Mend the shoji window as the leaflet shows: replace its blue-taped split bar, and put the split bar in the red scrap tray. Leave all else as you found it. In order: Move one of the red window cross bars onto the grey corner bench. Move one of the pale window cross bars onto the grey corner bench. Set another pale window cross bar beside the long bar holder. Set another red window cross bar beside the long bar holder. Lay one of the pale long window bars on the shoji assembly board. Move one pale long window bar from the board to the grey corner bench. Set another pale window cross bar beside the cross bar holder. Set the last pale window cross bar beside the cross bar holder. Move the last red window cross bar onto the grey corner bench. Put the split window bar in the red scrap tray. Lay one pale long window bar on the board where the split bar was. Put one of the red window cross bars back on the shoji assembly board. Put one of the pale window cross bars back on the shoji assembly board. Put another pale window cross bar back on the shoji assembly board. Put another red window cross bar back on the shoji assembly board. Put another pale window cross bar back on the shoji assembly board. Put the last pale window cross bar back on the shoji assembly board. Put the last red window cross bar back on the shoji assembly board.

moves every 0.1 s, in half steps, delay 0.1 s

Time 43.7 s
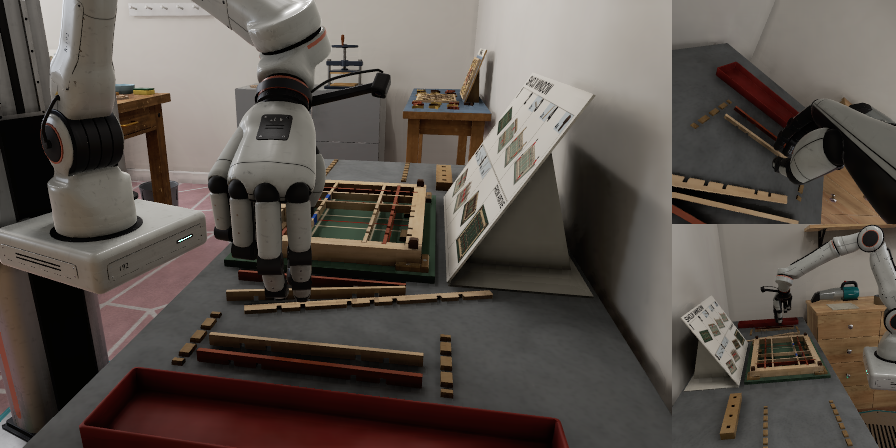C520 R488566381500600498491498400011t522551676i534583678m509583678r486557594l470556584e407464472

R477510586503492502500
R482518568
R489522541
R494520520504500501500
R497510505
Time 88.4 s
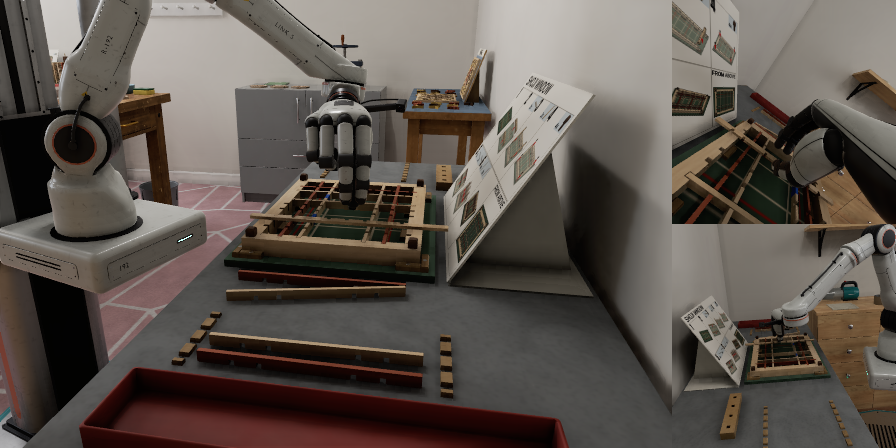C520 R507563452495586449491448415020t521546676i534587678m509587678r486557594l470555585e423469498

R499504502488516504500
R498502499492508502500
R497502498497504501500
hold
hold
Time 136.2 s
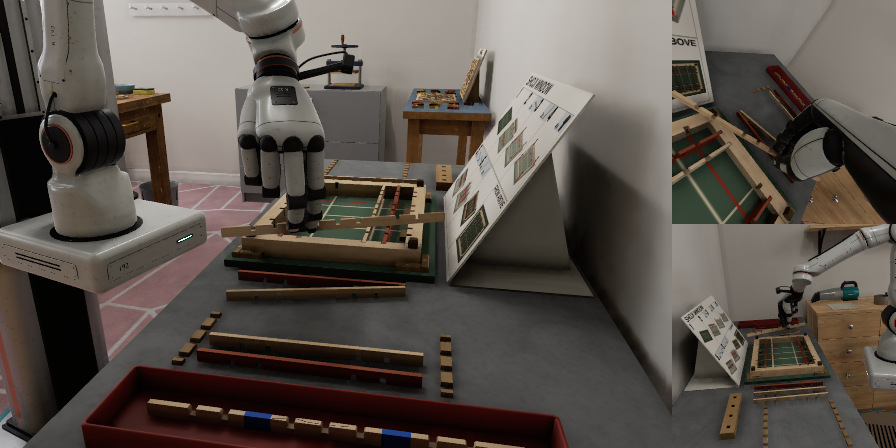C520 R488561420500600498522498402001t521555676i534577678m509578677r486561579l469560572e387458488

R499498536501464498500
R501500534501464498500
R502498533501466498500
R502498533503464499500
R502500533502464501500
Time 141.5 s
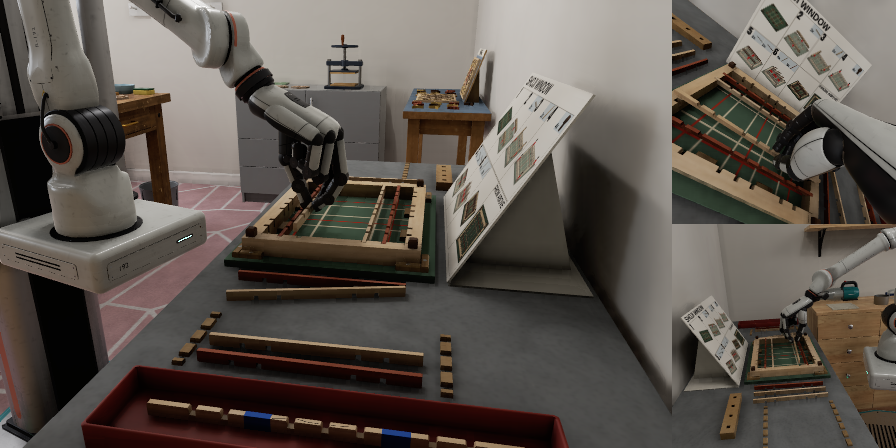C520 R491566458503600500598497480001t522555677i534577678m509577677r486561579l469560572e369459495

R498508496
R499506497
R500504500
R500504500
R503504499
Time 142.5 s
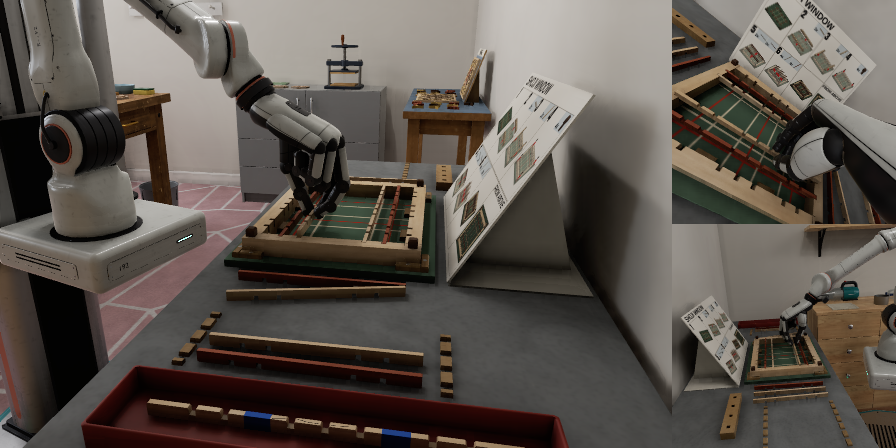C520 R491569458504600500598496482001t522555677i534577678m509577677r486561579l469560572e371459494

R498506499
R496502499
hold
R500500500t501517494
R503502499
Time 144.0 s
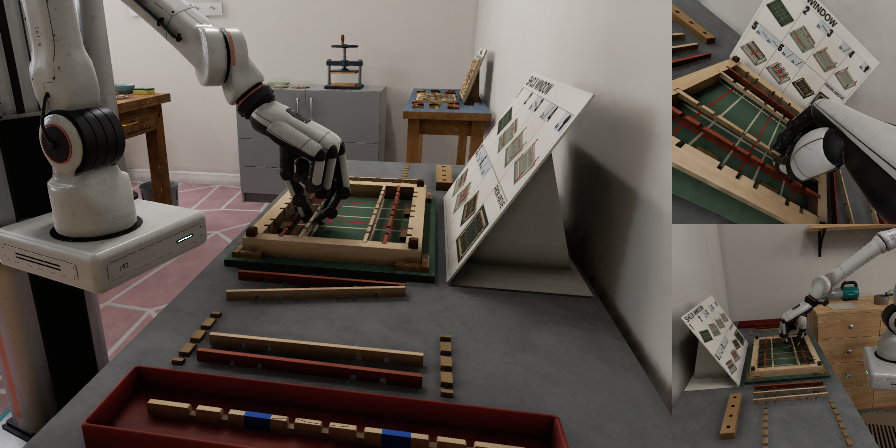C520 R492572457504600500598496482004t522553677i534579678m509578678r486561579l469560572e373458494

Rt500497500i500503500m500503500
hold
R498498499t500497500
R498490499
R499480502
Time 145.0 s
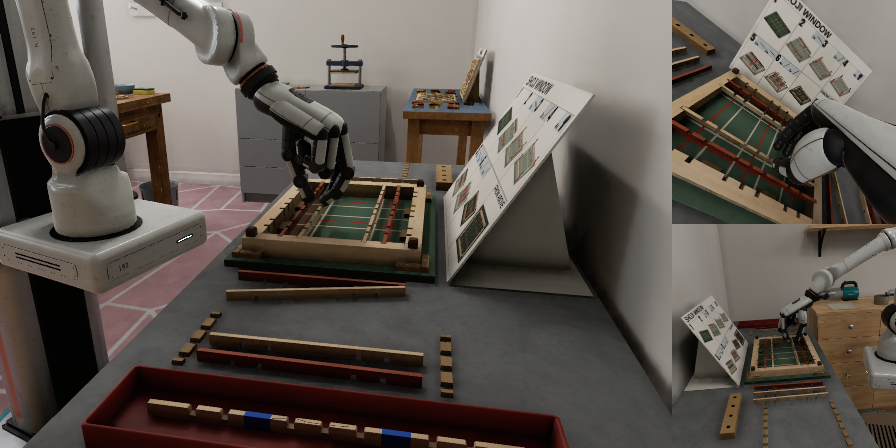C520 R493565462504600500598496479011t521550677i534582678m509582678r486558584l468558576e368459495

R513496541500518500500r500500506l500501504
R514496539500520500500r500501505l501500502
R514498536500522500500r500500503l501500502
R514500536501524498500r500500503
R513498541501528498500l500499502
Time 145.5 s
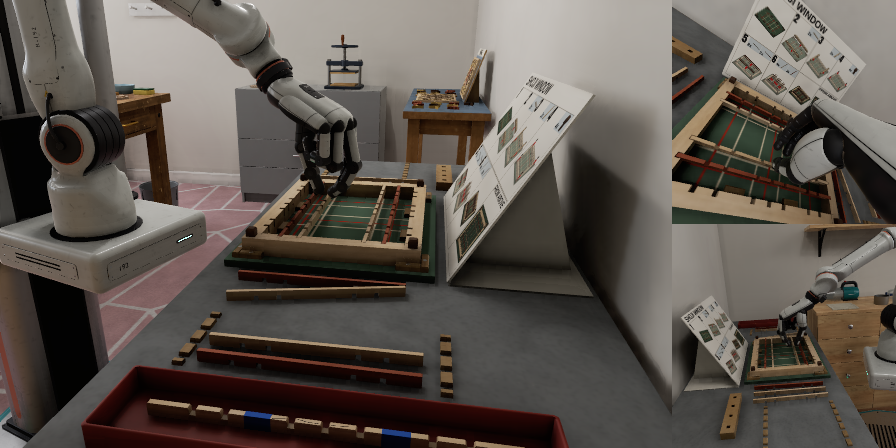C520 R497564473503600499592497460011t521550677i534583678m509583678r486557592l469557582e368459492

R516498543502532501500
R518500544502536501500l501499501
R518500544502536501500l501499501
R515500545500536500500
R515500545500536500500
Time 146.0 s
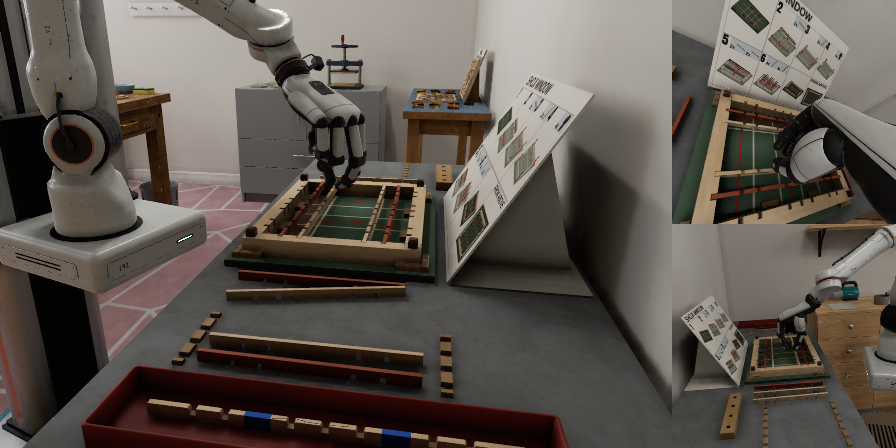C520 R502564486503600498572497430011t521550677i534583678m509583678r486557594l470555584e379458490

R515500542502534501500
R514500539503534502500
R514500539503536502500
R515500542502536501500
R515502542501536503500
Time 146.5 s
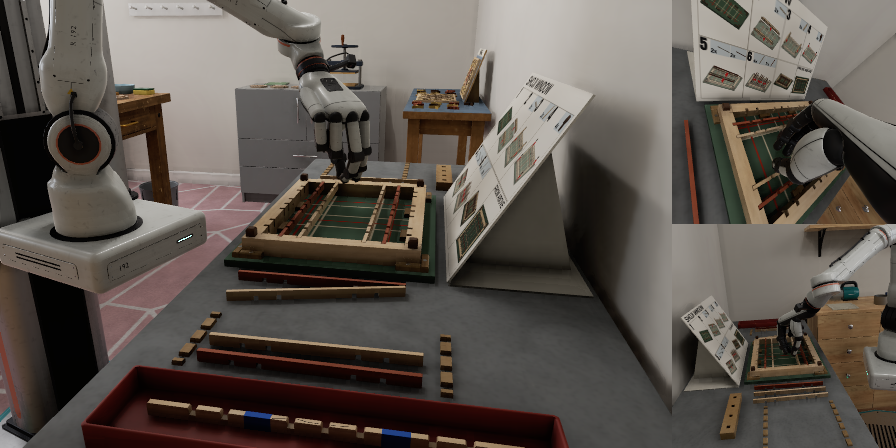C520 R506564496503600498547497412011t521550677i534583678m509583678r486557594l470555584e392459494

R515502542502536504500
R515500542503534502500
R515500545502534501500
R517500546502536501500
R517502549503536502500
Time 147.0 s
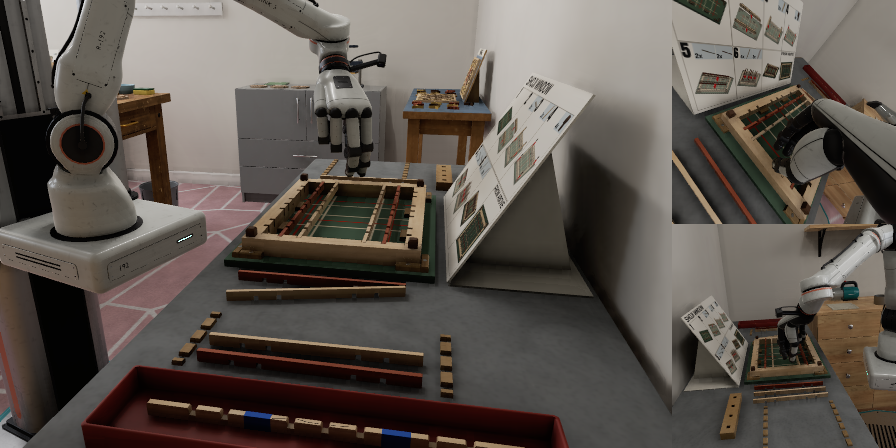C520 R510564508502600498515498401011t521550677i534583678m509583678r486557594l470555584e408463502

R518502554503536502500
R521508558503534502500
R521524561502530501500
R520538555502524501500
R514542536502512501500
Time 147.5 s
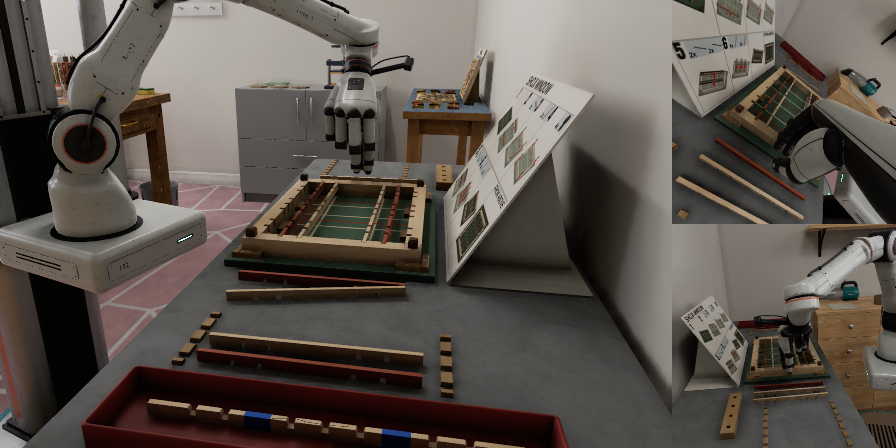C520 R516569525500600498482498402011t521550677i534583678m509583678r486557594l470555584e429476515

R505536513
R499520502
R498506499503500499500
R499498497503500499500
hold
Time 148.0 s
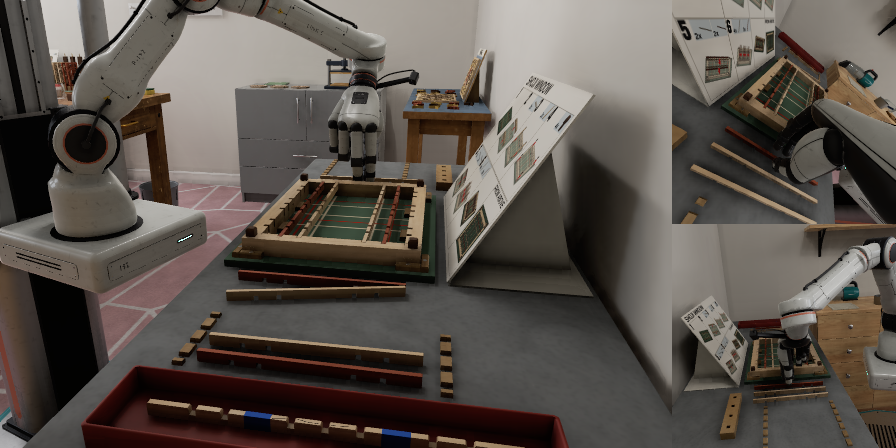C520 R517574527500600498480498402011t521550677i534583678m509583678r486557594l470555584e431478516

R497500498
R497510498
R498518499
R498520499
R497514501t500503500i500497500m500498500
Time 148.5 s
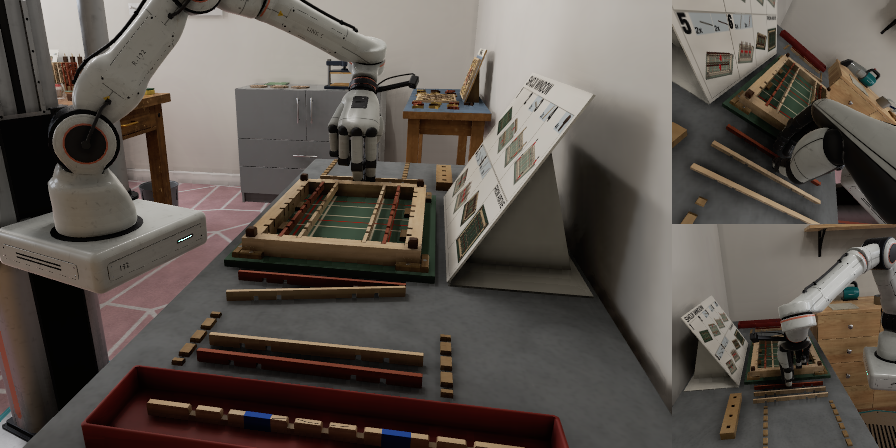C520 R517577527500600499480499402011t521550677i534583678m509583678r486557594l470555584e431479516

R498506499t500505500i500494500m500495500
R498502499t500505500
Rt500505500i500494500m500495500
Rt500501499i500498499m500500499
Rt500507497i499495498m500497498r500500498l500501499
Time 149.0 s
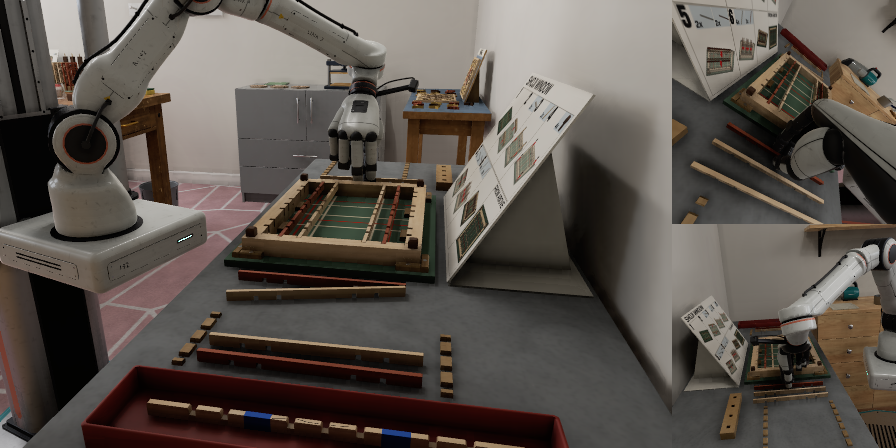C520 R517578527500600499480499402003t521554677i534578679m509578678r486557594l470555584e432479516

R498498499t501514495i498493497m499495497r500500496l501501496
R498490499t502518494i498492497m499492497r500500496
R498480499r500500496l501501496
R498468499i498492497r500500496l501501497
R498460499r500500496l501501497
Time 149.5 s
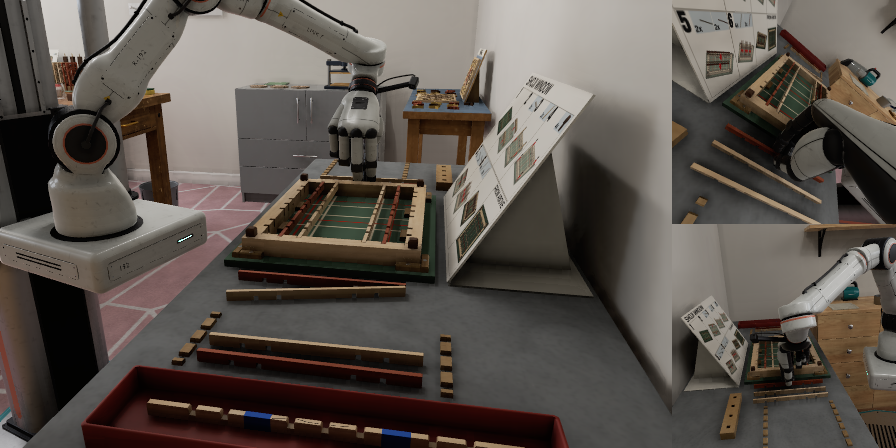C520 R517575527500600499480499402001t521555676i534577678m509578678r486557588l470557579e431478516

R497456498r500501496l500501497
R498458499r500501496l500501497
R498474499
Rr499501496l500501497
R498500499
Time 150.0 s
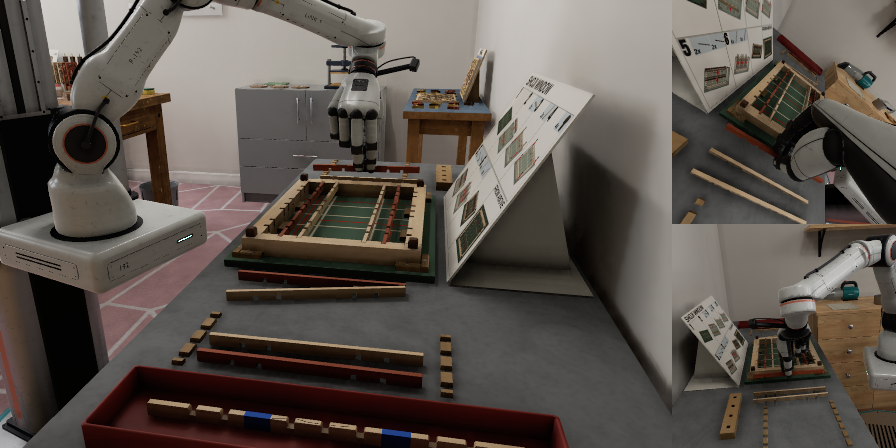C520 R517567527500600499480499402001t521555676i534577678m509578678r486558583l470558575e429477515

hold
R497496498r500502498l500501499
R496484492
R494470481
R489470453
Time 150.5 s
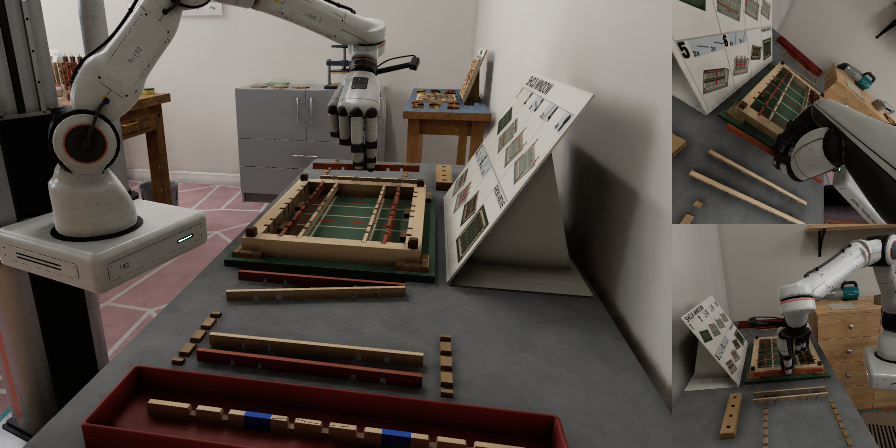C520 R517565526500600499480499402001t521555676i534577678m509578678r486560580l469560572e429476515

R484478425499502502500
R479490410496502502500
R480498406494502501500
R481510419
R485518434496502502500
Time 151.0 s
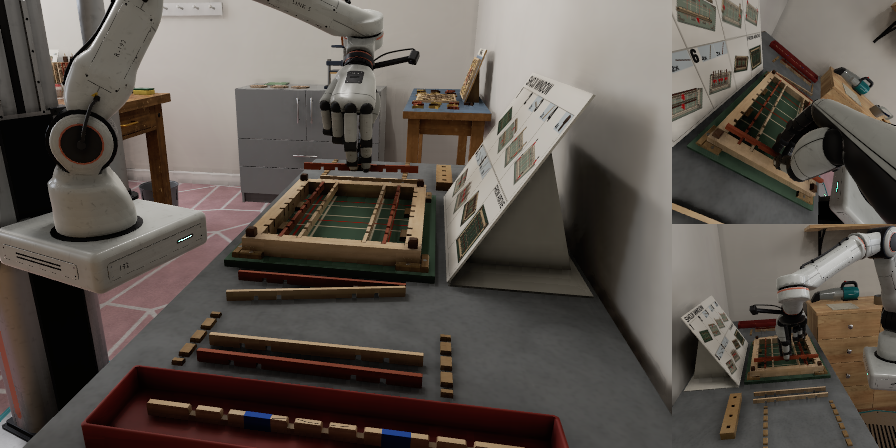C520 R513562505499600497479497402001t521555676i534577678m509578678r486560580l469560572e422470506

R490522462
R496520485
R497510498
hold
hold
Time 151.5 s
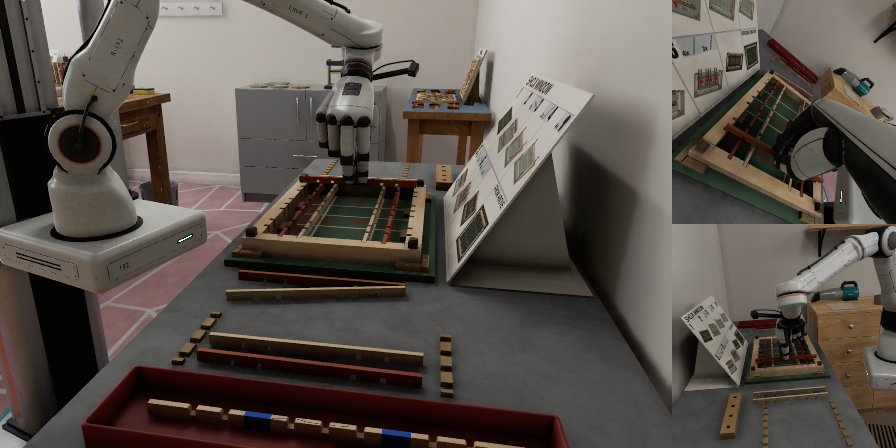C520 R511567498498600496479496402001t521555676i534577678m509578678r486560580l469560572e421469503

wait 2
R498502499
R499506497
R499508497500502500500
R498508496
R499506494
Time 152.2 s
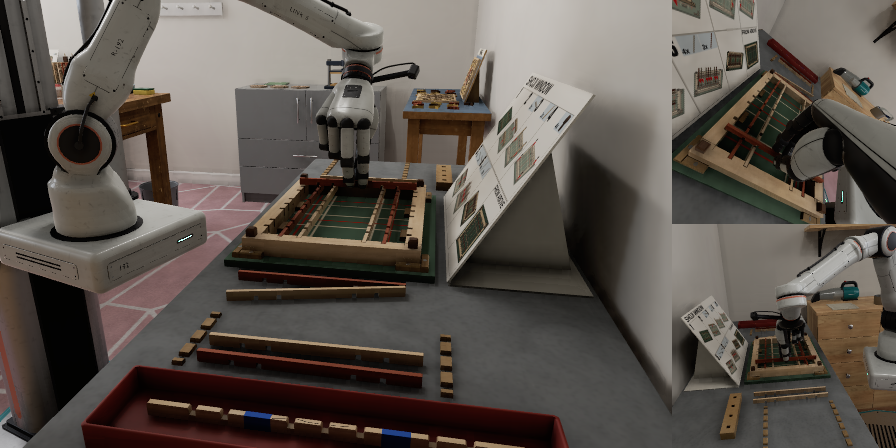C520 R511568498498600496478496403001t521555676i534577678m509578678r486560580l469560572e422469504

R501504496
R503502499
R500506500
R497508501
R497508501
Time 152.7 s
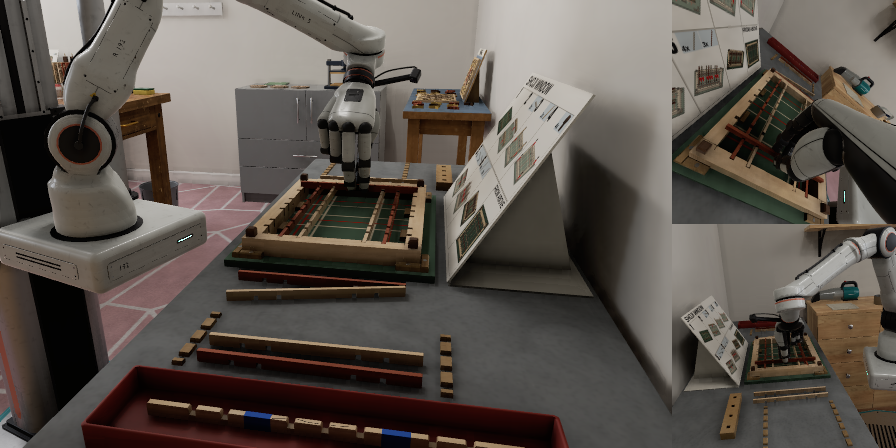C520 R512570498498600496478496403001t521555676i534577678m509578678r486560580l469560572e423470504

R498506499
R498504499
R498504499t502509497i499495498m500495498
Rt500501500i500499500m500499500
R497500498t500499500i500501500m500501500
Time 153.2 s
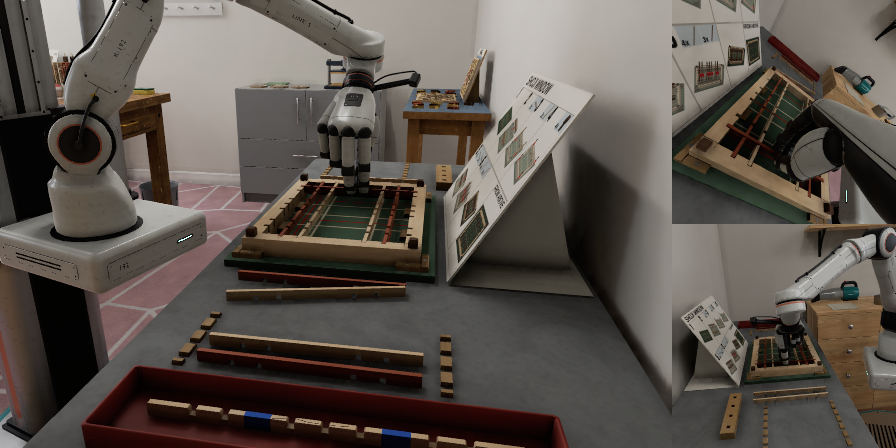C520 R512572498498600496478496403001t521555676i534577678m509578678r486560580l469560572e424470504

Rt500499500i500502500m500502500
Rt500499500i500502500m500503500
Rt500498500i500503500m500503500
hold
hold
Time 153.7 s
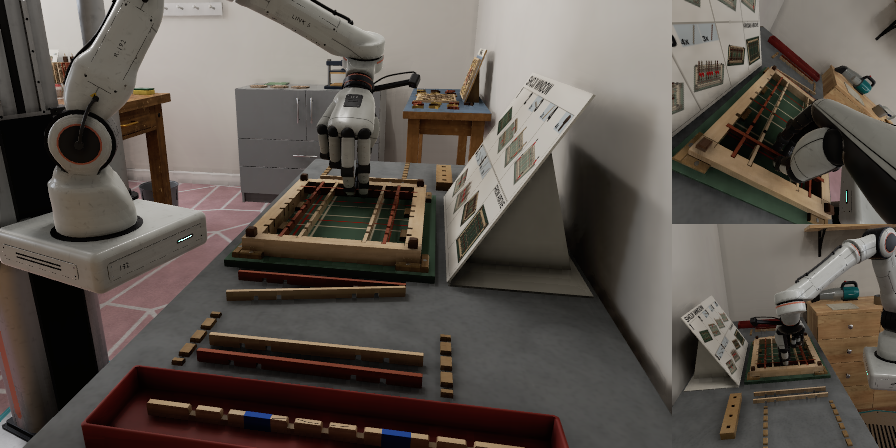C520 R512572498498600496478496403007t521552677i534580678m509581678r486560580l469560572e424470504

Ri500502500r500500504l501497503
Rr500498505l500498504
Rr500496506l501497508
Rt500499500r500498508l500499505
hold
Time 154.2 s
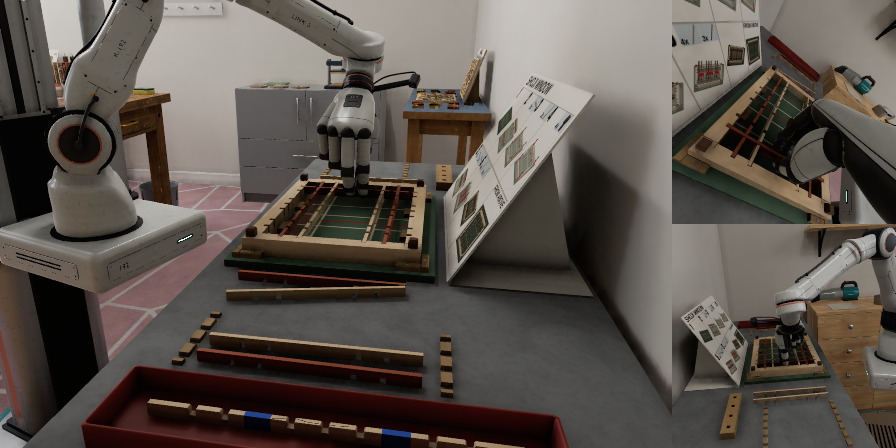C520 R512572498498600496478496403010t521551676i534582678m509582678r486558585l469557577e424470504

Rm500501500r500501505l501500502
Rr500500503l501500502
R497490498r500500503l501500502
R496482499l500500502
R498470503
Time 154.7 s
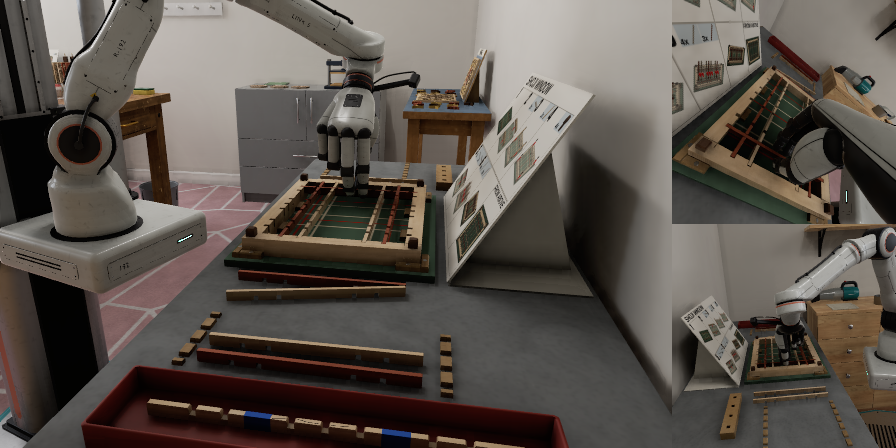C520 R511571497498600496478496403011t521550676i534582678m509583678r486557593l470556582e423470504

R501464513l500499502
R506468541501498498500
R511482568
R515492588501496498500l501500500
R516498593503496499500
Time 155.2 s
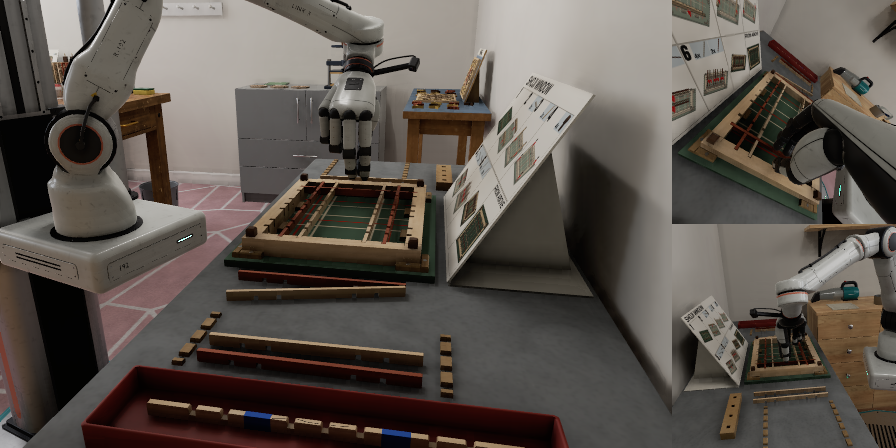C520 R513564506499600496479496402011t521550676i534583678m509583678r486557594l469555585e423470506

R514502592
R514506595504496498500
R514522582
R509538565506498499500
R505544538
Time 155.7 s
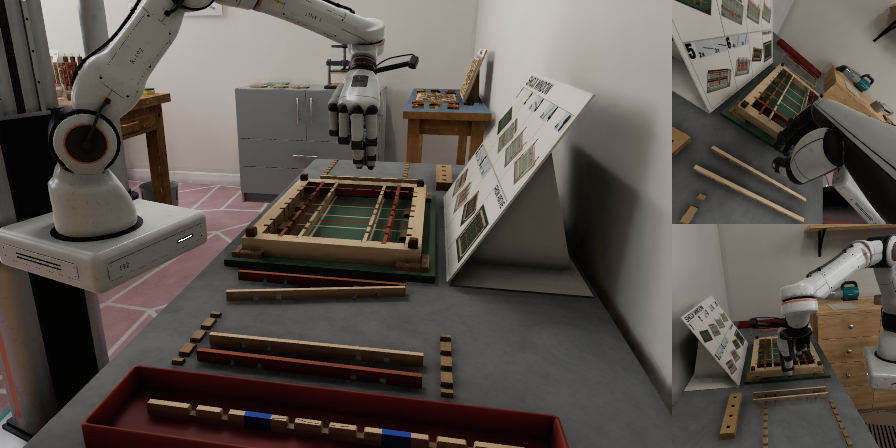C520 R517568532500600497482497402011t521550676i534583678m509583678r486557594l470556584e432480519

R503534514
R498520503
hold
R498498499
hold
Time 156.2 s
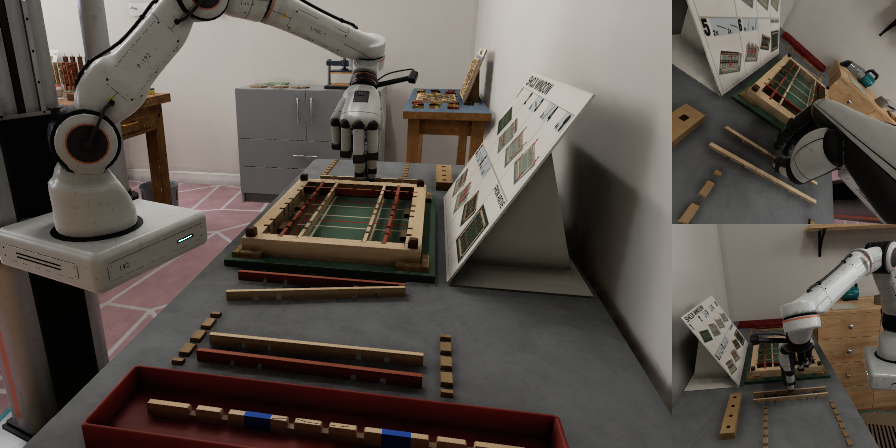C520 R518574536500600499482499402011t521550676i534583678m509583678r486557594l470556584e433481520

hold
hold
R498508499
R499518497
R499520497
R498516499t501503500i500496500m500497500
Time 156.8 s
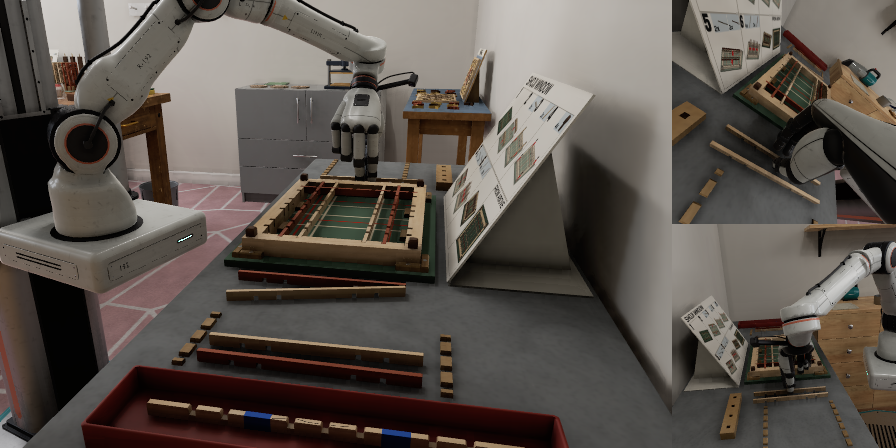C520 R518577536500600499482499402011t521550676i534583678m509583678r486557594l470556584e433482520

R498508499t501505500i500494500m500495500
R498504499i500494500m500495500
Rt500504500i500494500m500495500
Rt500501499i499498499m500499499
R498498499t501507498i498496498m500497498r500500498l500500499
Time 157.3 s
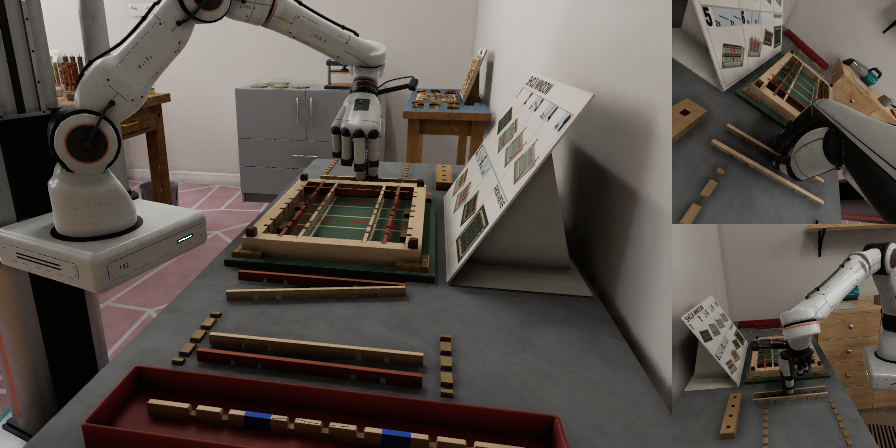C520 R519578536500600499482499402003t521553677i534577679m509578678r486557594l470556584e434482520

Rt501515495i498493497m500495497r500500496l500500496
R498490499t502518494i498492497m499492497r500500496l501500496
R497480501m499492496r500500496l501501496
R497468501i498491496r500500496l501501496
R498460499r500500496
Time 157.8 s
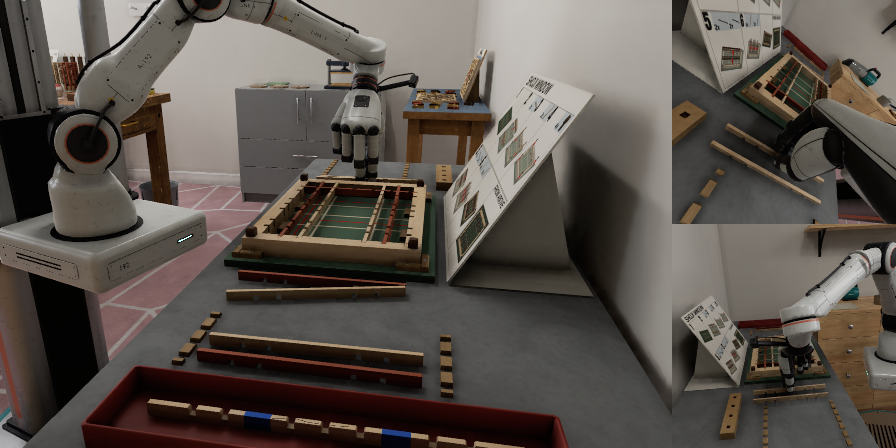C520 R518575536500600499482499402001t521555676i533577678m509578678r486557588l470556579e433482520

R498456499r500501496l500501497
R498458499t502517494i498491497r500501496l500501497
R498474499
Rr499501496l500501497
R498500499
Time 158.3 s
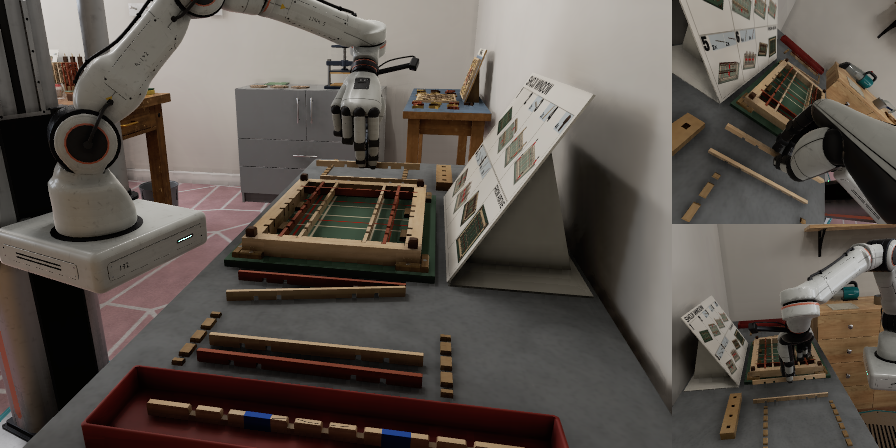C520 R518567536500600499482499402001t521555676i534577678m509578678r486558583l470558575e432480519

hold
R498496496r500502499l500501499
R495482489
R493468475
R487468445498500499500r499502499
R483478415
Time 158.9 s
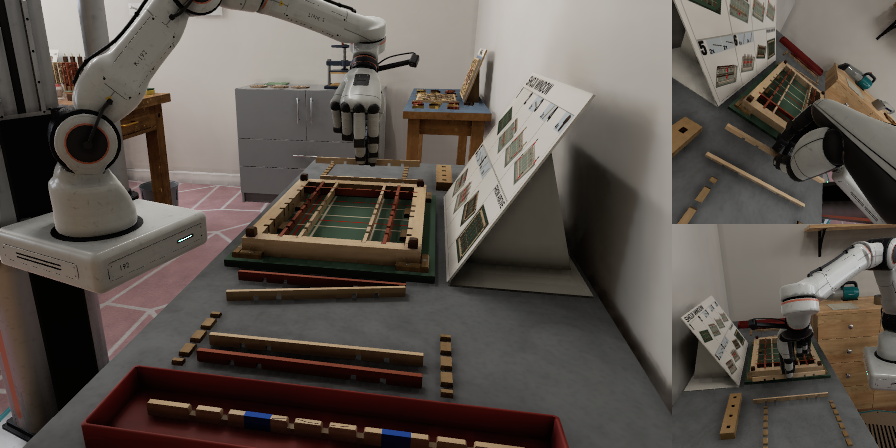C520 R518564534500600499482499402001t521555676i534577678m509578678r486560580l469559572e430478518

R479490398497502501500
R478496395494504501500
R476498391494504501500
R476500394494504501500
R480510406
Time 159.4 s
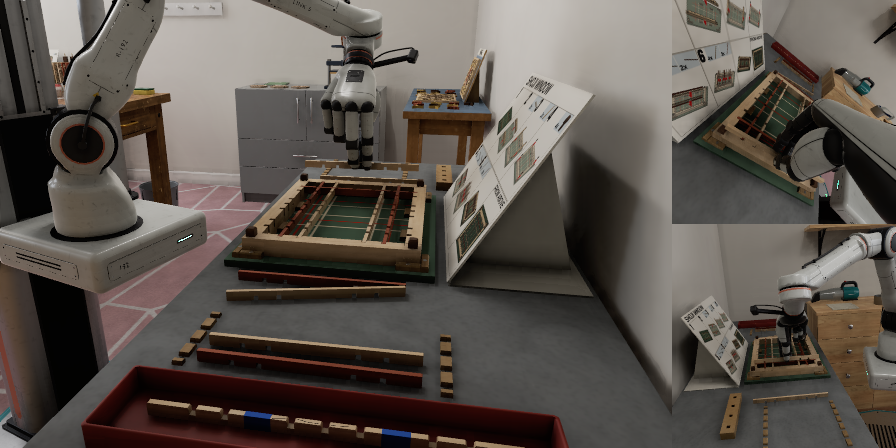C520 R513561508500600497480497402001t521555676i534577678m509578678r485561580l469559572e422470506

R484520425494502501500
R489522453
R494520481
R498512496
R498504499
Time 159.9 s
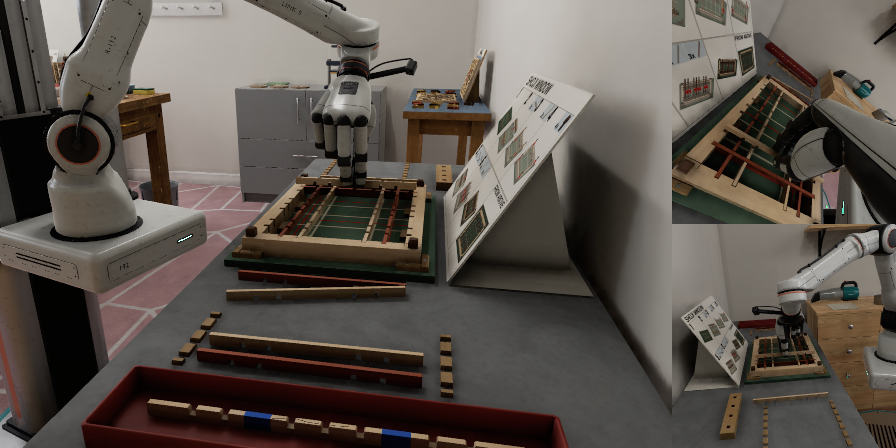C520 R510566491499600495479495402001t521555676i534577678m509578678r485561580l469559572e419467501

hold
hold
hold
R497504501
R498508499501500498500
R499510497
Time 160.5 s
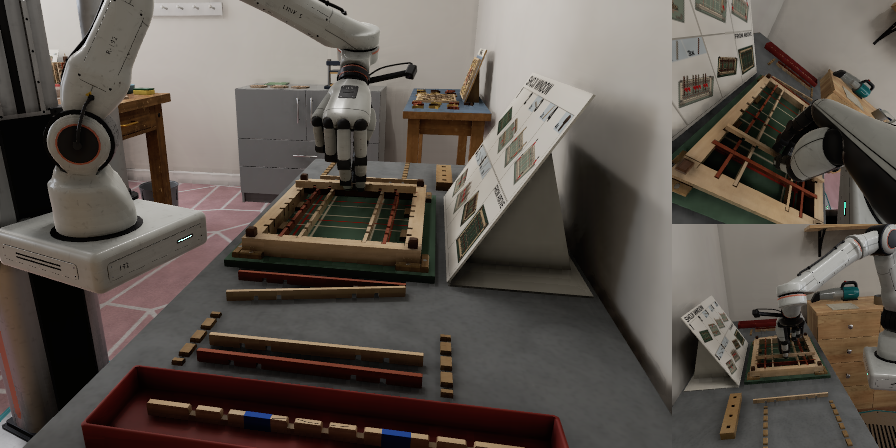C520 R510568491500600494479495402001t521555676i534577678m509578678r485561580l469559572e419467501

R498506496
R499504497
R501502498
R500504500
R500508500
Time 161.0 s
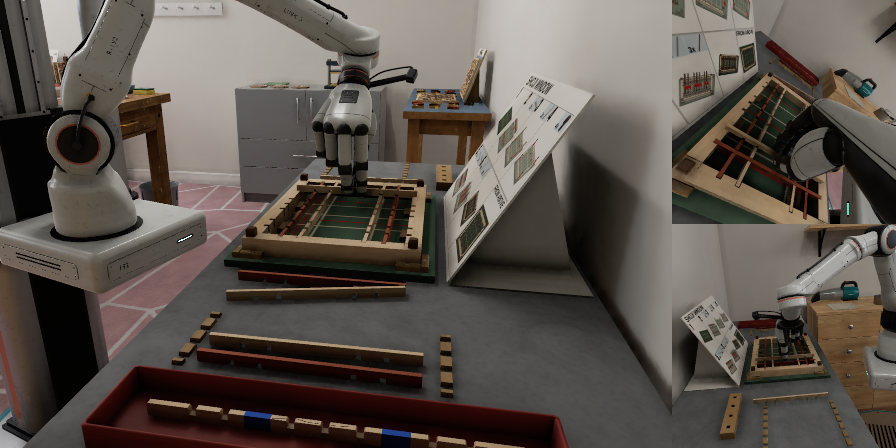C520 R510570490500600495479495402001t521555676i534577678m509578677r485561580l469559572e420468501

R498508499
R498508499
R498506499
R497504498t501512496i498493498m500494498
R497502498t500504499i500498499m500498499
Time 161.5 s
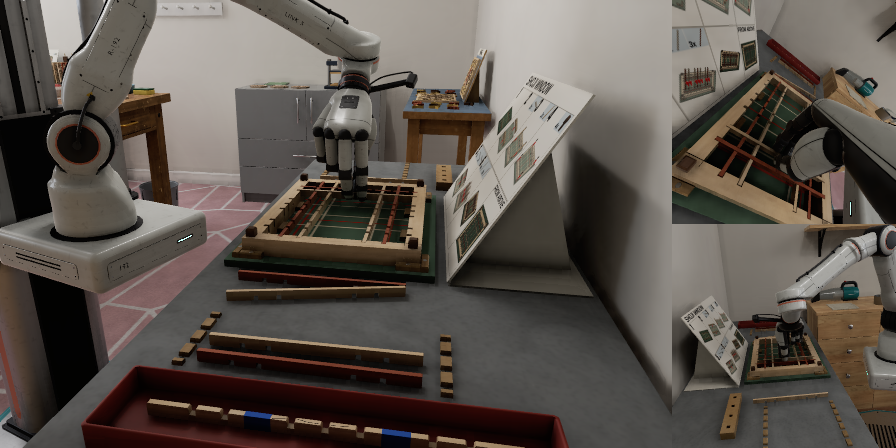C520 R510572490500600495479495402001t521555676i534577678m509578677r485561580l469559572e421468501

Rt500499500i500501500m500501500
Rt500499500
Rt500499500i500502500m500502500
Rt500498500i500503500m500503500
Rt500498500
hold
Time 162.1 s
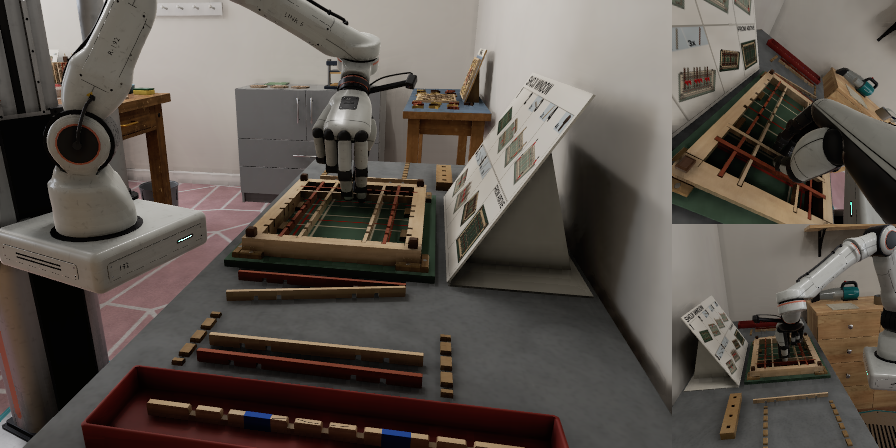C520 R510572490500600495479495402007t521552676i534580678m509581678r485561580l469559572e421468501

R498496499t500496500i500504500m500502500r500499501l500499501
R497488501t501495500m500502500r501496504l501498505
R498476503t501494500m500502500r500497509l500498504
R499464512r500500507l501498507
R504462529t500499500i500498499m500499500r500500510l501498509
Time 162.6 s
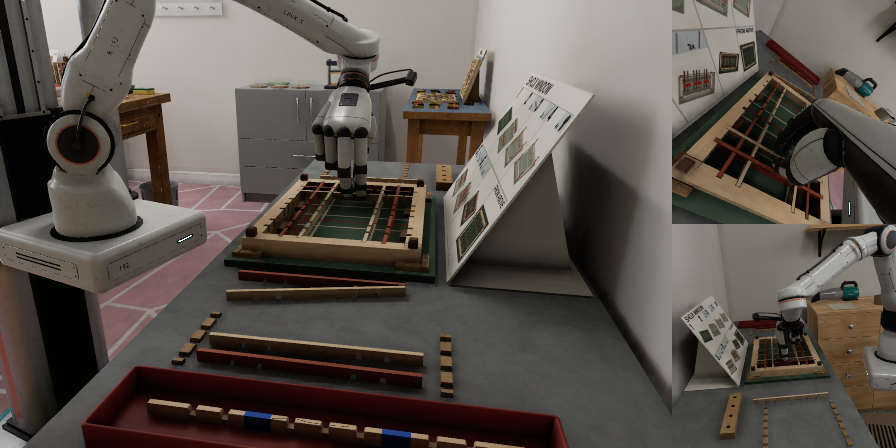C520 R510569491500600495479495402016t522547676i534584678m509584678r486557586l469557577e419468501

R511476561502500501500t500507499i499496499m500497499r500499505l501499506
R516490586502498501500t500503500i500499500m500499500r500499504l501500504
R517498599503496499500t500503500i500498500m500498500l501500500
R517498602t500498501i500501501m500501501l501500501
R517500602504496501500t500501500i500499500m500499500
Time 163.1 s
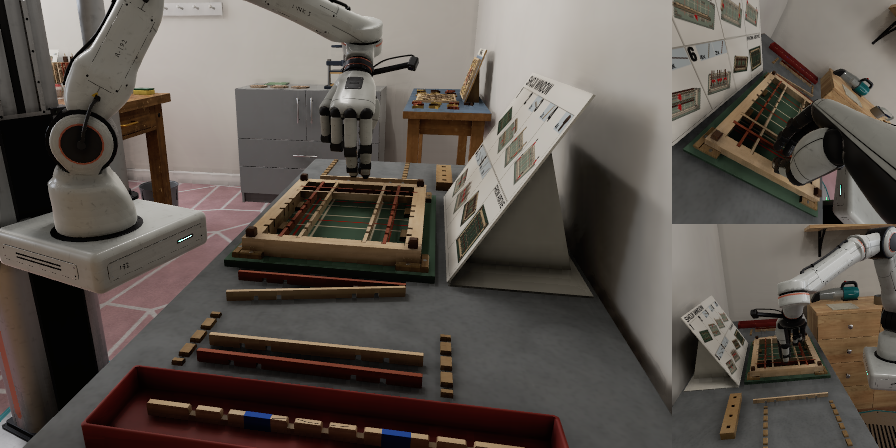C520 R513564508500600495480496402011t522550676i534582678m509582678r486557593l470556584e423471507

R518500605t500500501i500501500m500501500
R517502599506496499500
R516510596
R514526582506498499500
R510540566
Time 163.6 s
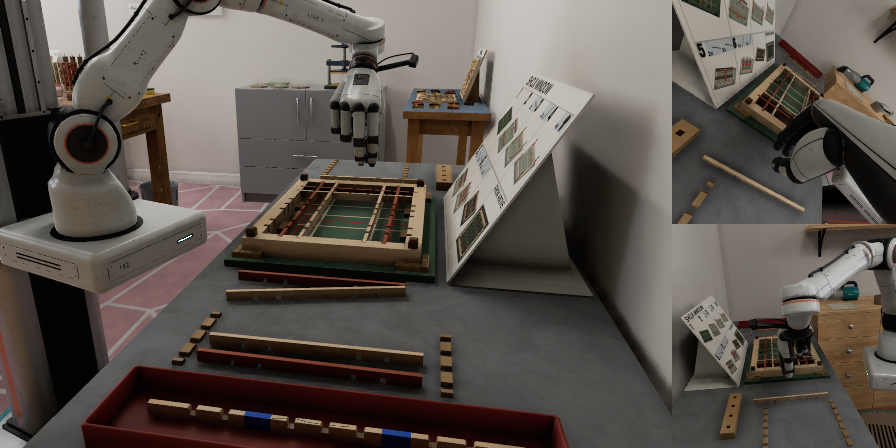C520 R519566538500600498483498402011t522550677i534582678m509583678r486557594l470556585e433482522

R507540536503498499500
R502530511
R500514500
hold
R498498499
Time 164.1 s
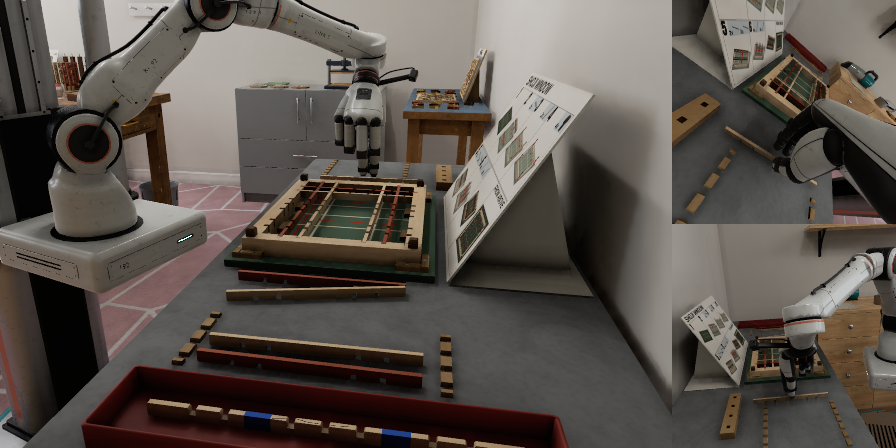C520 R520574545500600499483498401011t522550677i534583678m509583678r486557594l470556585e436486525

hold
R498502499
R498512499
R498520499
R498520499
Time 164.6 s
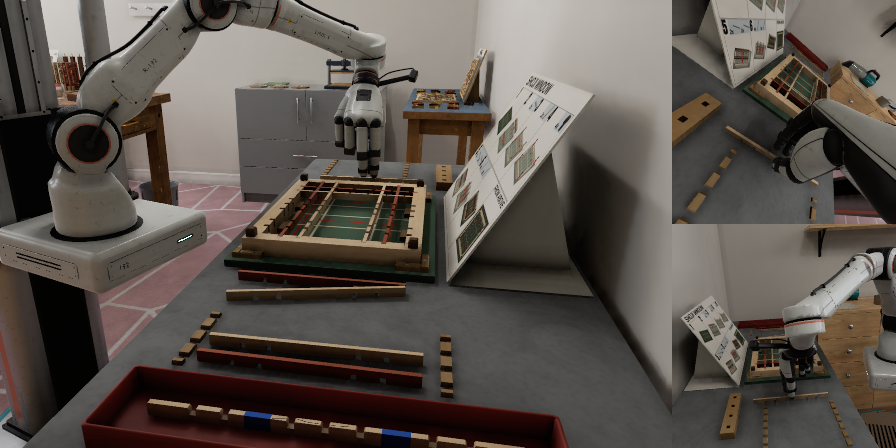C520 R520575545500600499484499401011t522550677i534583678m509583678r486557594l470556585e436486525

R498512499t500506499i500495500m500496500
R498506499t500507499m500495500
Ri500494500m500495500
Rt500499500i500499500m500498500
Rt500505498i499497498m500498498r500500499l500500499
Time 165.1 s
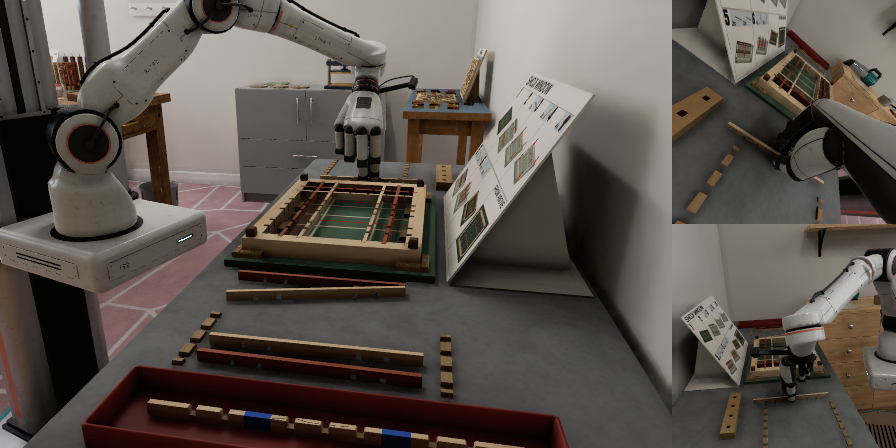C520 R520578545500600499484499401003t522554677i534578679m509579678r486557594l470556585e436487525

Rt501512496i498494497m500495497r500500496l500500496
R498494499t502518494i498492497m499493496l501500496
R498486499r500500496l501501496
R498478499r500500496l501501496
R497466498r500500496
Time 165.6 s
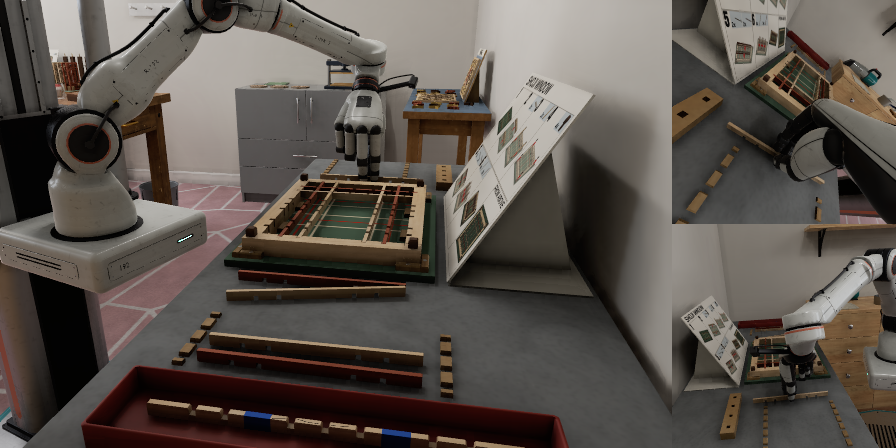C520 R520577545500600499484499401001t522556676i533578678m509578677r486557590l470556581e436487525

R498458499r500501496l500501497
R498456499r500501496l500501497
R498464499
R498480499r499501496l500501497
R498494499
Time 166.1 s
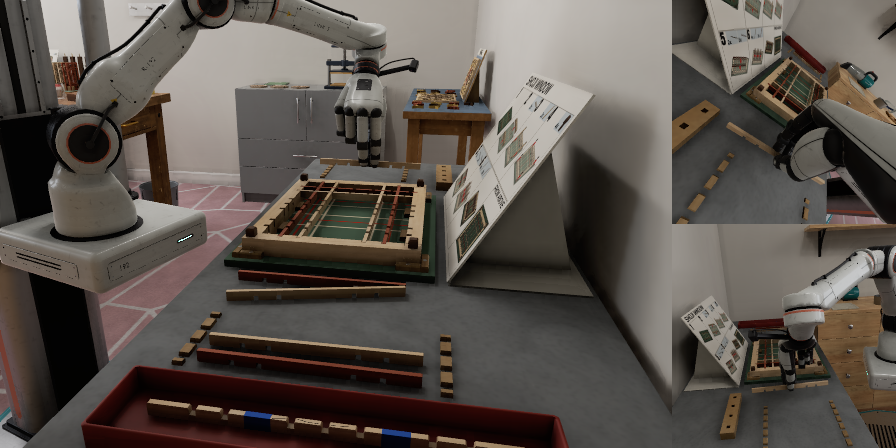C520 R520568545500600499484499401001t522556676i533578678m508578677r486558583l470558575e435485524

hold
Rt501515495r500502498l500501499
R496492495
R495478487
R491468467
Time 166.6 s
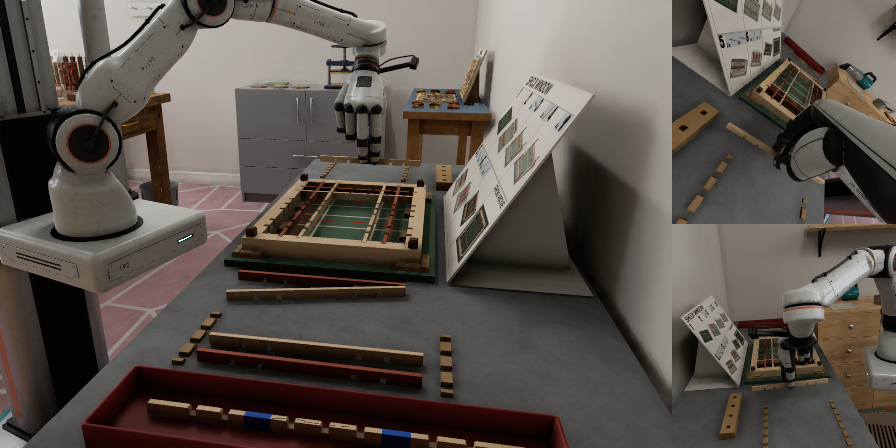C520 R520566545500600499484499401001t521556676i533578678m508578677r486560580l469560573e434485524

R484472435
R481482409
R478492395
R476496394497502501500
R476498391496502499500
